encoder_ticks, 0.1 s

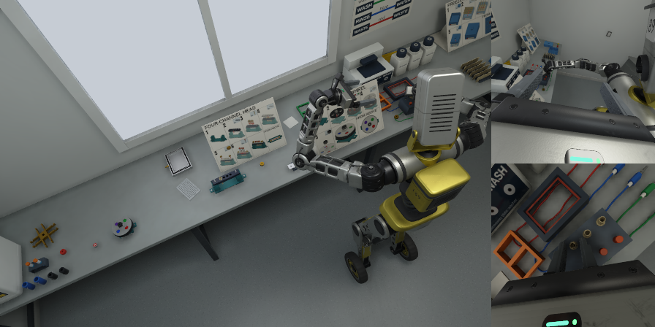R joints 42 54 -48 88 -143 73 61, 546 -413 87, 44 -28 -85, -54 -84 0, 26. L joints 72 38 -15 108 -56 82 -11, 346 98 559, -5 -97 -25, -100 5 3, 110. Torso joints 455. Base. Camera -460 770 1629, 55 -8 -83, -36 -92 -15
2526,2664,1502,3048,422,2874,2743,26,2863,2477,1876,3279,1409,2980,1921,110,455,0,0,2048

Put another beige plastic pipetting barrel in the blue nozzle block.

2526,2666,1502,3050,425,2872,2737,0,2863,2477,1876,3279,1409,2980,1921,110,455,0,0,2048
